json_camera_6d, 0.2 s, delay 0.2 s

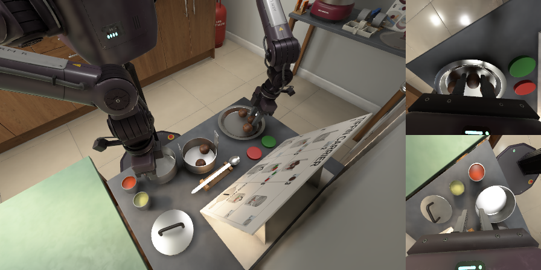R -143 102 562, 3 62 78, -20 -77 61, 26. L 205 -64 792, -21 64 74, 11 77 -63, 32. Camera 612, -3 -62 -78
{"right": {"position": [-0.143, 0.102, 0.562], "rotation": [-0.980, 0.171, -0.101, -0.197, -0.766, 0.611], "gripper": 0.026}, "left": {"position": [0.205, -0.064, 0.792], "rotation": [0.970, 0.050, 0.237, 0.114, 0.768, -0.630], "gripper": 0.032}}

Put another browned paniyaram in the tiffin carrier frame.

{"right": {"position": [-0.144, 0.102, 0.563], "rotation": [-0.980, 0.172, -0.101, -0.197, -0.766, 0.612], "gripper": 0.026}, "left": {"position": [0.204, -0.071, 0.784], "rotation": [0.970, 0.050, 0.238, 0.114, 0.768, -0.630], "gripper": 0.028}}
